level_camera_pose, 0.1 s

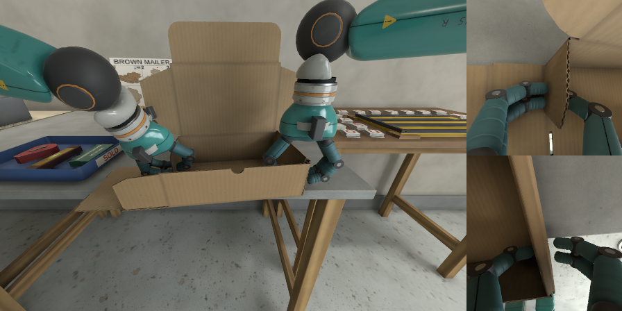R 125 191 282, 1 100 2, 100 -1 -3, 27, tips 0 -23 130, 12 21 131, -12 22 130. L -133 209 348, 20 84 50, 97 -24 1, 0, tips 0 13 130, 12 -3 130, -12 -5 129. Base. Head 0 26. Camera 219, 0 44 90, 100 0 0
R531548321501600502600499497027t500500500i500500500m500500500 L467552337520584550597476501000t500500500i500500500m500500500 B500500500 E500500

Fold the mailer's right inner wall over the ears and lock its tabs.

R531548321501600502600499499027m500500501 L467557336523584549596473502000t500483489i500511493m500512493 E499500
